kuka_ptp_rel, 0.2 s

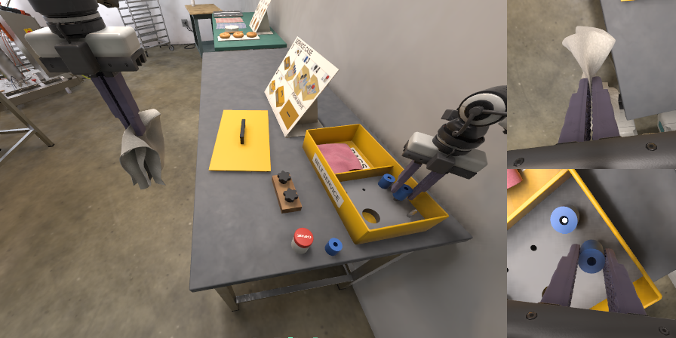R joints 105 68 -115 94 -85 79 59, 456 -422 72, 0 0 -100, -57 -82 0, 31. L joints 124 44 -107 92 114 -97 49, 469 243 274, 0 0 -100, 5 -100 0, 4. Torso joints 386. Base. Head 0 48. Camera 149 0 503, 67 0 -74, 0 -100 0

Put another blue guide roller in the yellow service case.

R: PTP_REL {A1 -2.10, A2 -0.26, A3 -0.43, A4 -0.18, A5 -0.82, A6 -2.36, A7 0.22}
R: GRIP(0.3)
L: PTP_REL {A1 0.03, A2 0.08, A3 0.01, A4 0.08, A5 0.00, A6 0.00, A7 0.01}
L: GRIP(0.0)
